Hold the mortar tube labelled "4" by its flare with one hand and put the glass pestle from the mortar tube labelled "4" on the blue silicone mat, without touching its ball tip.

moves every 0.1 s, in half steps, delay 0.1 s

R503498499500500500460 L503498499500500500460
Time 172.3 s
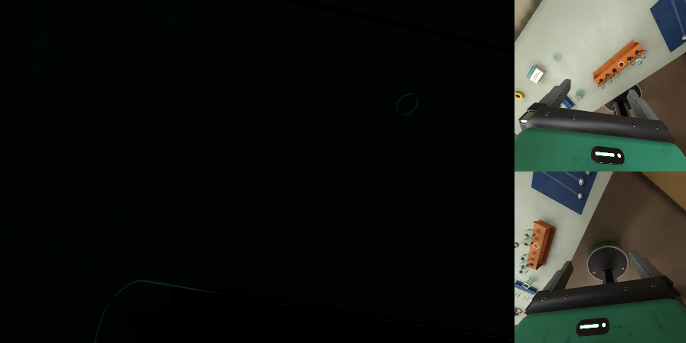C524 R553537402500600500583500556110e643495421 L468538345501600500583499556110e474496252

R499500497497502501460 L504500500502502501460
R493504496494506499460 L505504503504506500460
R481510493487512498462 L508512506512512499460
R467518486480518499500 L510522512518518500471
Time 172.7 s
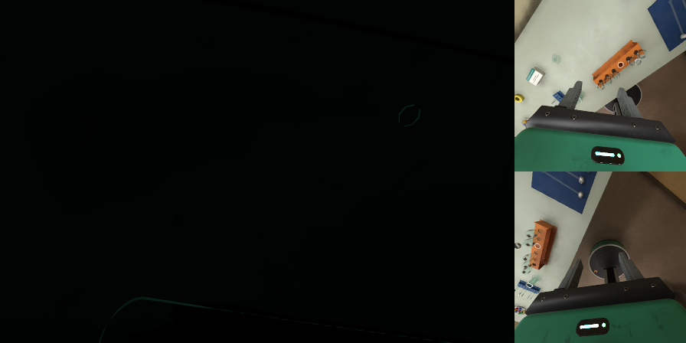C524 R550538402501600495586502552070e641497421 L469540345501600504586497552048e474497251

R457522483476522499500 L511528514522524500500
R454524484473524500500 L512530515522526500500
R454524484471524499500 L513530513524526501500
R453524483471524499500 L515528514525526499500
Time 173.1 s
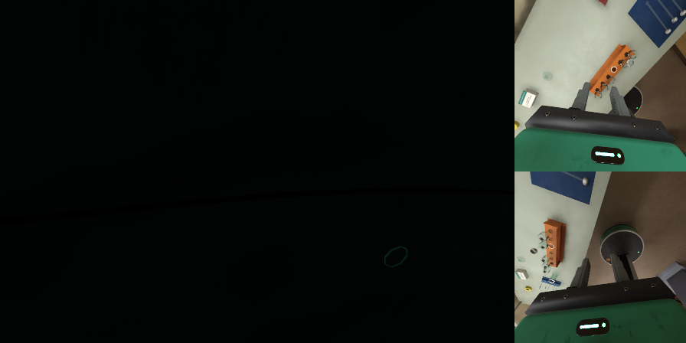C524 R541543399500598478592509537035e634502420 L470546348503598518593491536040e474502247

R453522483471524499500 L513528513525526499500
R453522483471526499500 L513530513525526499500
R453522483473526500500 L515530514525526499500
R452522485473524500500 L515530514525528499500
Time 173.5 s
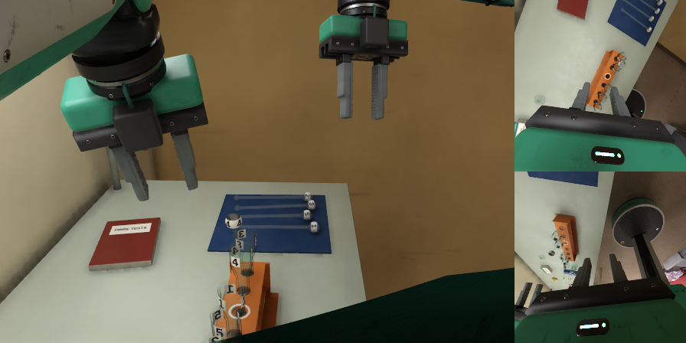C524 R529549395494590456598513514035e625513417 L473553352509592537598485512040e474510239

R452520485471524499500 L515528514524528501500
R450520484471526499500 L515528514524526501500
R452522485473526500500 L515528514525526499500
R452520485473524500500 L516528513525526499500
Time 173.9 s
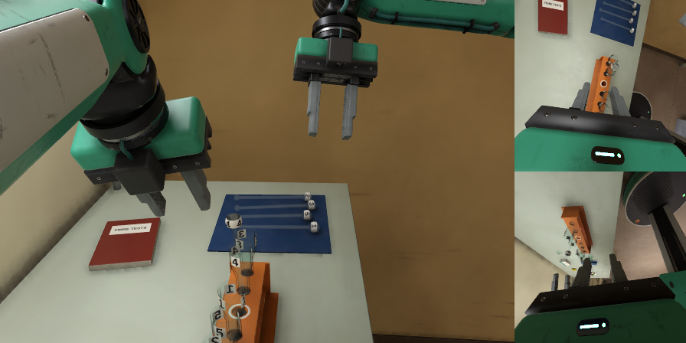C524 R517554392485578440599513493035e618522413 L475560355518584550598485489040e474515235

R451520486471524499500 L516528513525526499500e501514494
R449520485471526499500 L518528514525528499500
R449520485473526500500 L518528514525528499500
R450520488473524500500 L517528511523526498500
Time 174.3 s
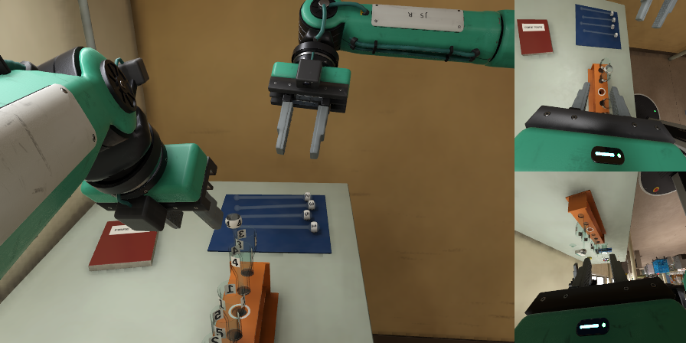C524 R507558389475566429596509475035e613528410 L478566358529575559595488470040e474518233

R454518488474524498500 L517526511525526499500
R459514488478522500500 L517526511524526501500
R471510492482516500500 L516526508522524500500
R482506495488510501500 L513520509521522499500
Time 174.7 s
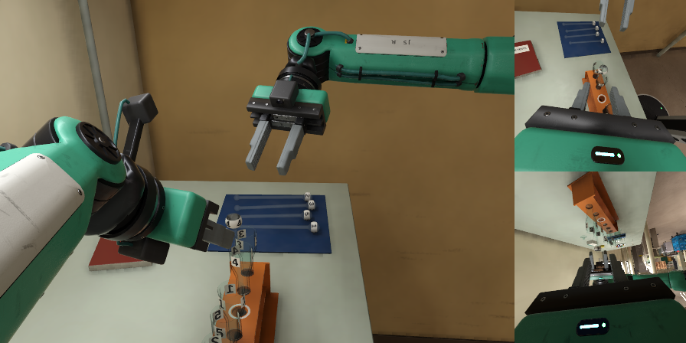C524 R496562387463552423591501458035e606536403 L481573360542563565586495449040e474523234

R493502496496506500500 L511516505515516501500
L510508503511510501500
L507502499
L504498500
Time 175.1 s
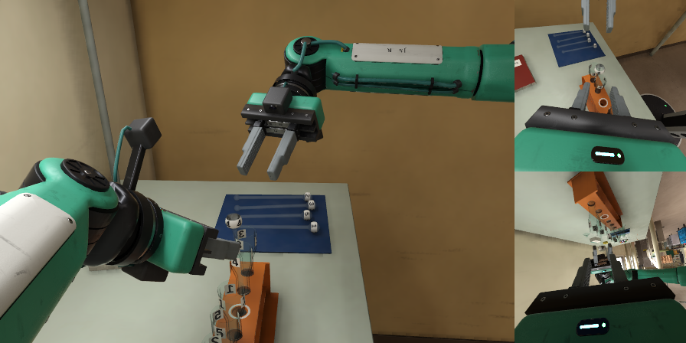C524 R494563387461550423589500455035e606537402 L483576361548557566581500441040e473525235

hold
hold
L503498499
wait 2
R506494496 L505496498
R508494497 L505496498500502500500
hold
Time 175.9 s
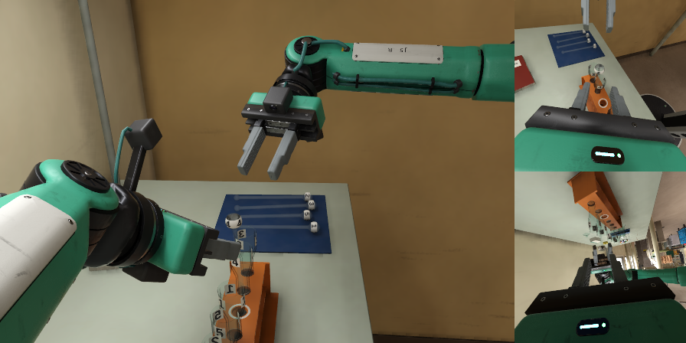C524 R495562386461551423589500455035e606537403 L483576361548557566581500441040e473525235

hold
hold
R503498495 L505502503
R500500491 L508508506
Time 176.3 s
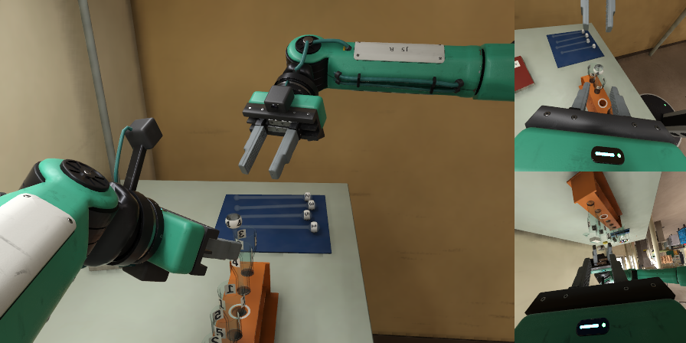C524 R495562386461551423589500455035e606537403 L483576362549557566581500441040e473525236

R498504486 L513518513
R495508479497500501500 L517526520e493502528
R492508476 L520528523
R493508474 L518526522499498502500
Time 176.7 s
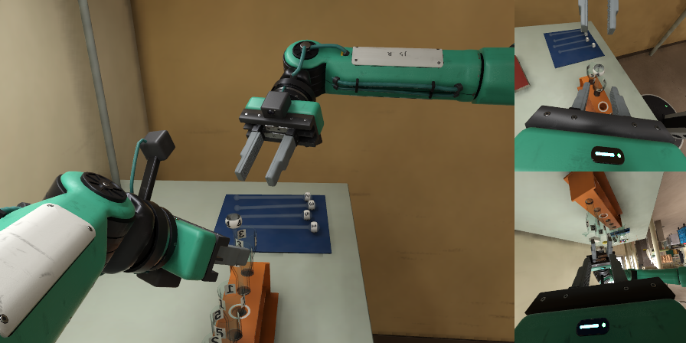C524 R493564382461549422589500455035e605538401 L486582366549557566581500441040e472526240

R493508474 L519522521
R495508475 L518516518
R496508478 L514510512
R496506482 L507504508
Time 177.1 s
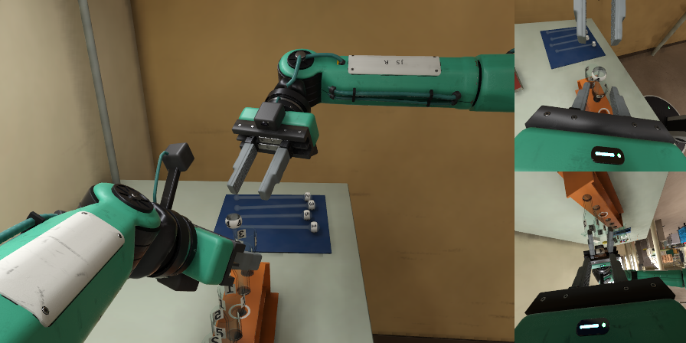C524 R491567377461550422589500455035e604540400 L489586369548558566581500441040e471527244

R498504486 L505500503
R500502491
hold
hold
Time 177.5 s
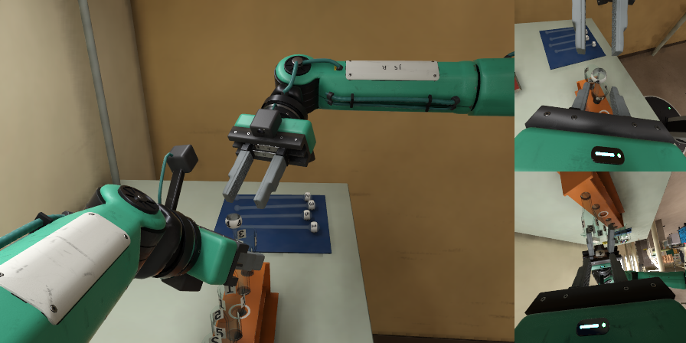C524 R490568376461550422589500455035e603541399 L489586370548558566581500441040e471528245

L503498499502500501483
hold
L503498499500500500500
hold
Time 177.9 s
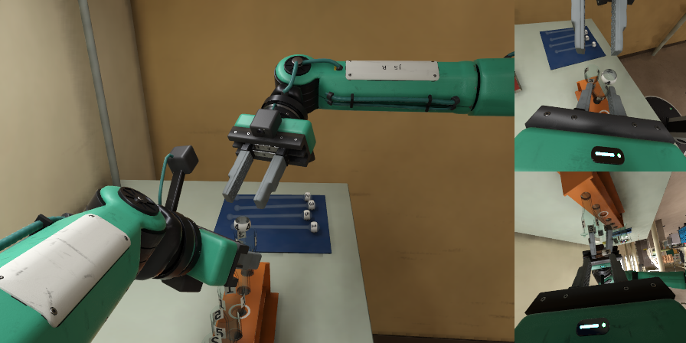C524 R490568376461550422589500455035e603541399 L489586370548557566581500441029e471528244

hold
L503496499500500500492
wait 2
R508498488
R513502479
R509506473502500501500
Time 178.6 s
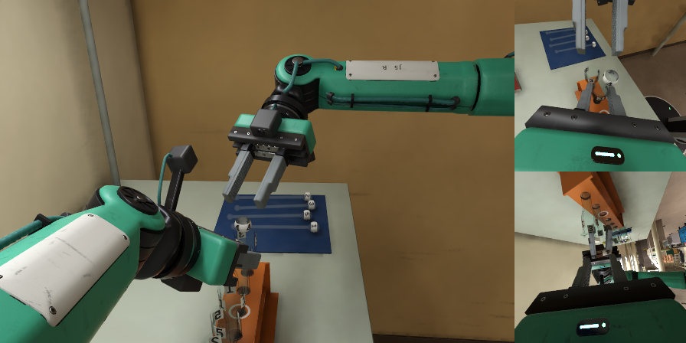C524 R490568375461550422589500455035e604541399 L489586370548557566581500441029e471528244

R504508471
R498510472
R496510478
R496508485
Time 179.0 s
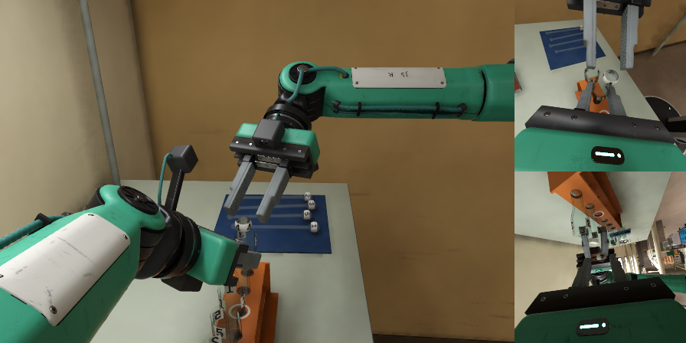C524 R490570369461550423589500455035e604543400 L489586370548557566581500441029e471528244

R500504491
R503500495
hold
hold
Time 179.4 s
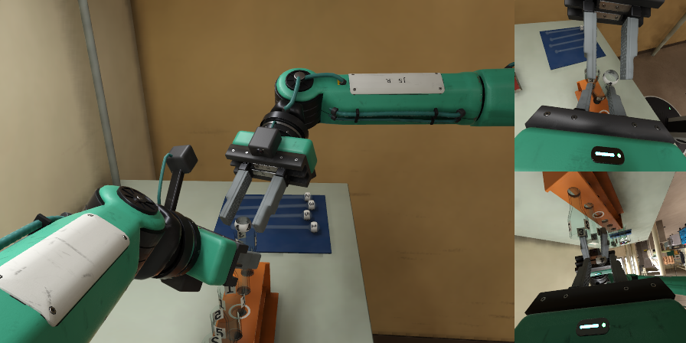C524 R489571367461550423589500455035e604544399 L489586370548557566581500441029e471528245

R503498499500500500477
hold
hold
hold
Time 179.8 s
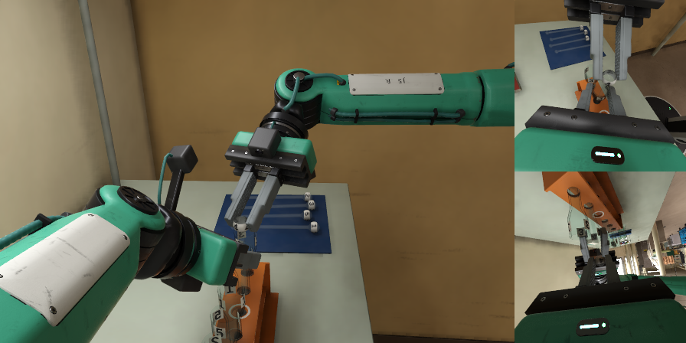C524 R489571367461550423589500455019e604544399 L489586370548557566581500441029e471528245

hold
R504496500500500500492
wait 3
R504488497
R504472497
R504450500e494470504
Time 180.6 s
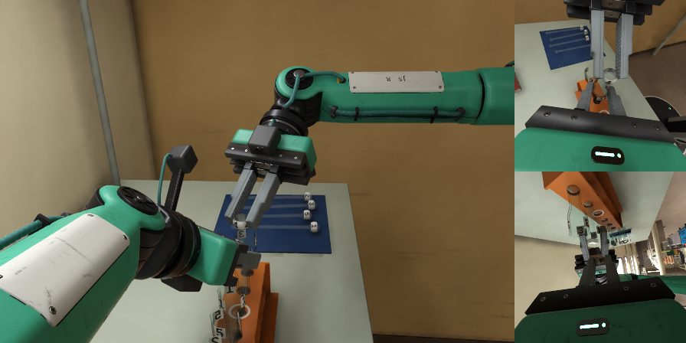C524 R489570367461550423589500455019e604543399 L489586370548557566581500441029e471528244

R504432500e496460504
R503420499e493456501
R504412497
R504408497 L503498499
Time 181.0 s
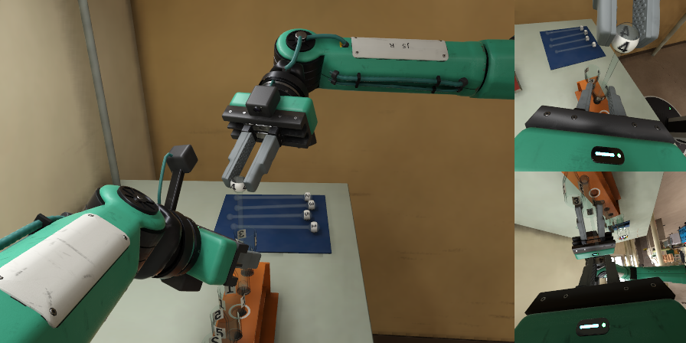C524 R489555367461550423589500455019e604536401 L489586370548557566581500441029e471528244

R504406500501498503500
R505418503503496504500
R508438506509492505500
R512466513516486508500
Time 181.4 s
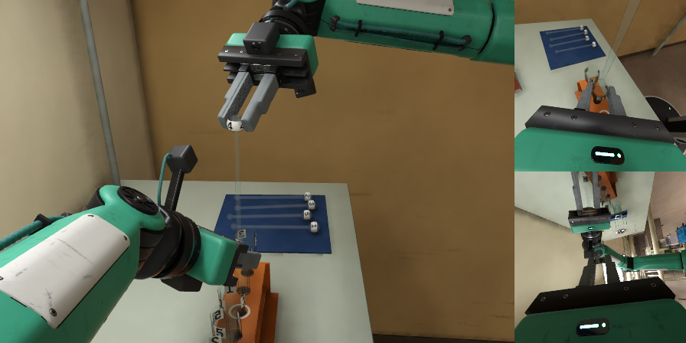C524 R490536368463552423591503458019e602523400 L489586370548557566581500441029e471528244

R516488517521480511500
R517504520523478512500
R517508520525476513500
R517508520527476514500
